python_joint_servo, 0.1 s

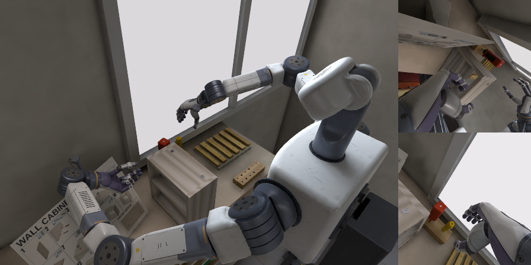R joints 99 33 -105 99 60 -57 64, 626 -81 309, 6 1 -100, 97 25 6, 59, tips 15 10 124, 21 84 126, 4 83 126, -13 84 122, -28 86 110. L joints 50 44 -43 61 122 -96 81, 561 227 290, -27 -94 19, -3 21 98, 37, tips 15 -21 124, 23 -73 125, 7 -72 125, -10 -41 66, -21 -39 60. Torso joints 914. Base. Camera -71 545 1031, 54 -55 -64, -69 -73 4
right.servo_j([1.725, 0.584, -1.825, 1.725, 1.041, -0.989, 1.109])
right.gripper.move(0.059)
right.move_thumb(0.015, 0.010, 0.124)
right.move_index(0.021, 0.084, 0.126)
right.move_middle(0.004, 0.083, 0.126)
right.move_ring(-0.013, 0.084, 0.122)
right.move_little(-0.028, 0.086, 0.110)
left.servo_j([0.879, 0.764, -0.754, 1.058, 2.135, -1.684, 1.417])
left.gripper.move(0.037)
left.move_thumb(0.015, -0.021, 0.124)
left.move_index(0.023, -0.073, 0.125)
left.move_middle(0.007, -0.072, 0.125)
left.move_ring(-0.010, -0.041, 0.066)
left.move_little(-0.021, -0.039, 0.060)
torso.move(0.914)
base.move(0.000, 0.000, 0.000)

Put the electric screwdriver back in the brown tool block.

right.servo_j([1.737, 0.626, -1.820, 1.758, 1.060, -0.997, 1.086])
left.servo_j([0.882, 0.761, -0.755, 1.051, 2.134, -1.687, 1.415])
left.move_middle(0.007, -0.073, 0.125)
left.move_little(-0.022, -0.039, 0.060)
